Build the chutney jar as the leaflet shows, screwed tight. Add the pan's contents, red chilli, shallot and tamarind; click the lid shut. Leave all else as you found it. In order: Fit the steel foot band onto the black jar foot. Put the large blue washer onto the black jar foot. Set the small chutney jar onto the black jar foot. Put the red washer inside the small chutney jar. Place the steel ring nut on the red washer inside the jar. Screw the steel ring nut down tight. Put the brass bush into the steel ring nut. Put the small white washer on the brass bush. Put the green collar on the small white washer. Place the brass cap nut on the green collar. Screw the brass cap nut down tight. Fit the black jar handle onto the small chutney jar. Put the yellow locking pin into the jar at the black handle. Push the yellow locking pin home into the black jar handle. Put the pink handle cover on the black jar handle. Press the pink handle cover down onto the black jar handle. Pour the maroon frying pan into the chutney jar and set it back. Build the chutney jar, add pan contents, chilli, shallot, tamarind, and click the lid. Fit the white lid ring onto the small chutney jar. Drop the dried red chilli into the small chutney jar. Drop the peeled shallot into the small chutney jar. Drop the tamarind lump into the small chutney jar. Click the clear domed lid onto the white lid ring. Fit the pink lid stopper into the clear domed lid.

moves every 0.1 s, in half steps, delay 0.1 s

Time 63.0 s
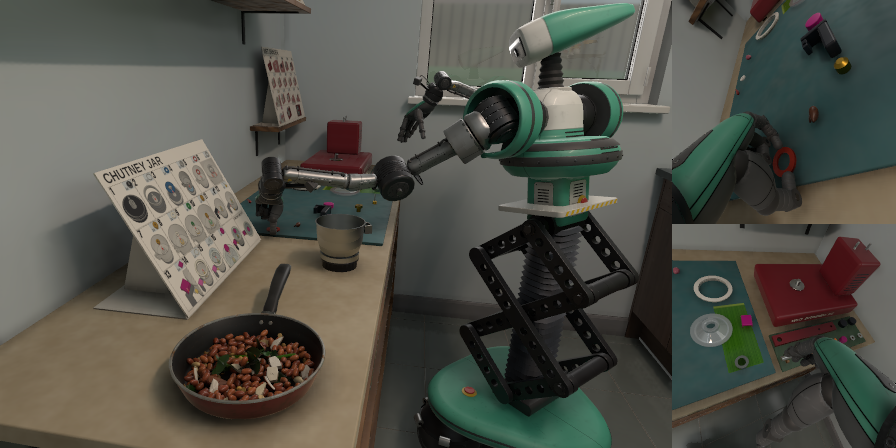C519 R573560675489593465443523579096t515488623i521606624m504606625r487607622l472604602e674535678 L460611555489599504509505401020t517477606i517430608m506456565r490458557l478459552e542570553

R508496449441508515500e537518505
R510486451435512515500e541520505
R514476453431514516500e545520504
R515466457425516514500e546522502 L500502500
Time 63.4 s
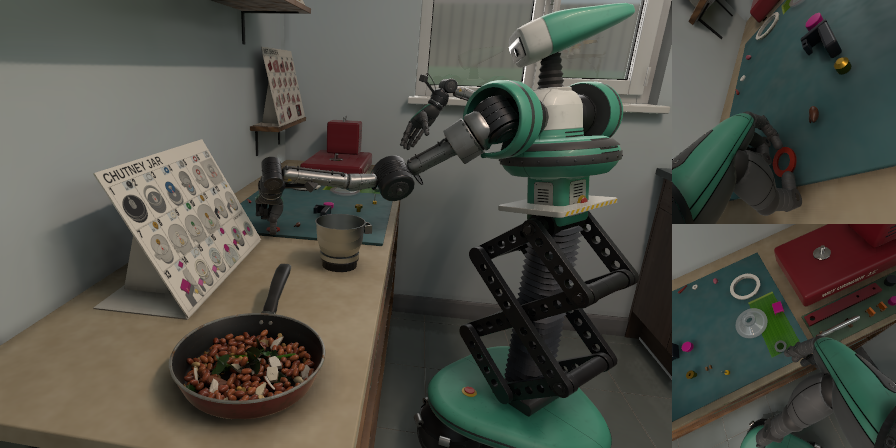C519 R574558663477568431443548567096t515488623i521606624m504606625r487607622l472604602e682538679 L460611555489599504509505401020t518477606i517430608m506456565r490458557l478459552e542570553

R517452464421520512500e548520500 Lt499499500i501506498m500500499
R518440476417522511500e550520500
R521432490412524509500e552520498
R523428506408526507500e554520496
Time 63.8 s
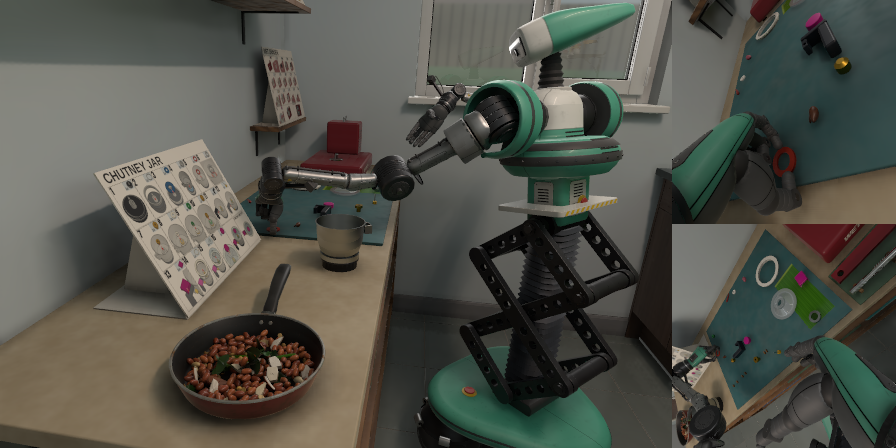C519 R577547655461519410446574540096t515488623i521606624m504606625r487607622l472604602e692543679 L460611555489599504509505401020t517477606i517430608m506456564r490458557l478459552e542570553

R526424522406526506500e557518491
R527426542402528502500e557516489
R531428560400528498500e555510489
R534438575399528496500e557510487
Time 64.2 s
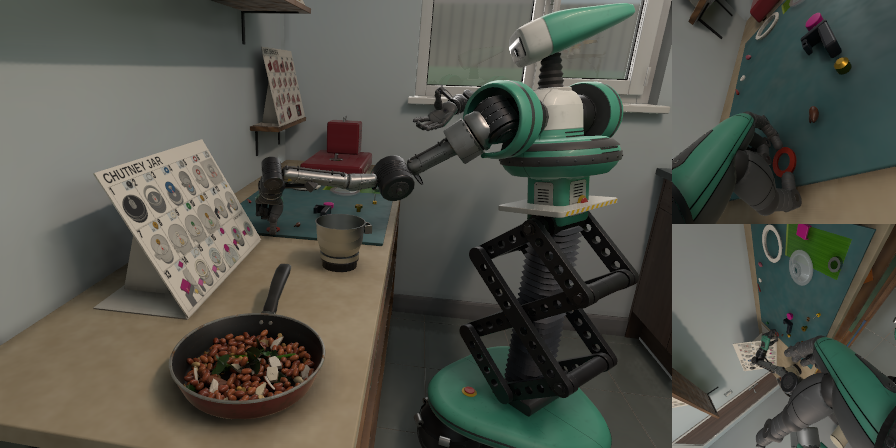C519 R581529659444460428447584495096t515488623i521606624m504606625r487607622l472604602e704546678 L460611555489599504509505401020t517478607i517430608m506456564r490458557l478459552e542570553

R537452589397526496500e557510483
R540468599395526495500e557506481
R543484605395526493500e557502479
R545504609393526491500e555500479
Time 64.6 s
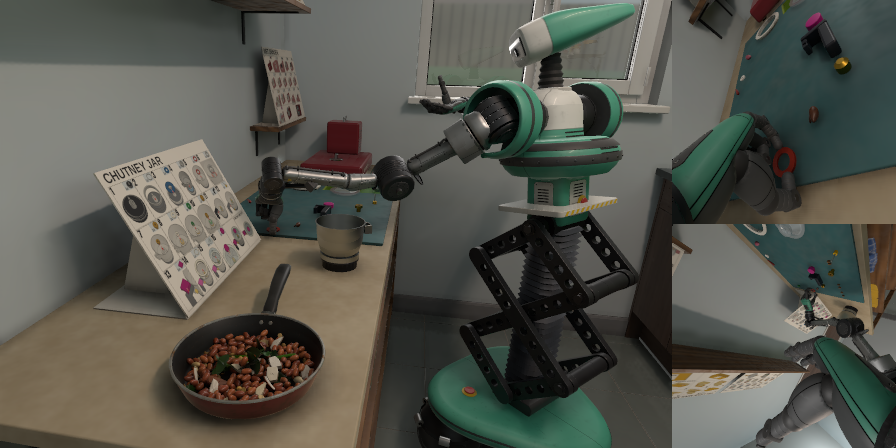C519 R588517680432428485444564448096t515488623i521606624m504606625r487607622l472604602e716547675 L460611555489599504509505401020t517478607i518430608m506456564r490458557l478459552e542570553

R547520615391526489500e552496478
R551540614385528487500e550494476
R555556608378532486500
R560578591374534484500
